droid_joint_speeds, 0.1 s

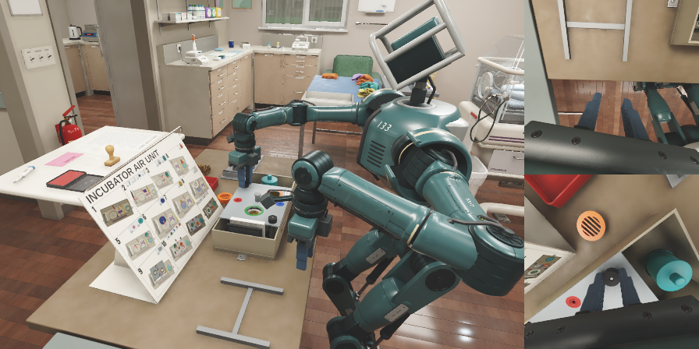R joints 83 16 -79 77 82 -97 94, 515 -43 93, 0 0 -100, -56 -83 0, 23. L joints 112 89 -99 122 -82 101 -166, 328 390 154, -1 -1 -100, -34 -94 1, 33. Torso joints 373. Base. Camera 377 952 630, 7 -89 -45, -100 -9 2

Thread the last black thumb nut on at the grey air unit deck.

[-0.02, -0.01, 0.07, 0.00, -0.04, -0.05, 2.12, 1.00, 0.02, -0.01, 0.02, -0.01, 0.02, 0.03, 0.00, 0.70, -0.010, 0.000, 0.000, 0.00]
